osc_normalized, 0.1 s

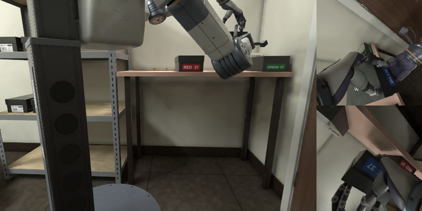R 761 -33 1002, 48 58 66, 43 50 -75, 96, tips 15 -36 107, 21 130 107, 4 131 108, -13 131 104, -31 126 81. L 739 -44 1048, 22 26 -94, -79 61 -2, 96, tips 16 12 122, 21 -98 126, 4 -106 125, -13 -107 122, -28 -104 102. Base. Camera -214 -601 854, 61 76 -21, 78 -63 0

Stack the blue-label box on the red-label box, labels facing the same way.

[-0.061, 0.062, 0.001, 0.000, 0.000, 0.000, -1.00, 0.000, 0.000, 0.000, 0.000, 0.000, 0.000, 0.000, 0.000, 0.000, 0.000, 0.000, 0.000, 0.000, 0.000, 0.000, -0.062, 0.063, -0.005, -0.004, -0.006, 0.007, -0.75, 0.000, 0.000, 0.000, 0.000, 0.000, 0.000, 0.000, 0.000, 0.000, 0.000, 0.000, 0.000, 0.000, 0.000, 0.000, 0.000, 0.000, 0.000]
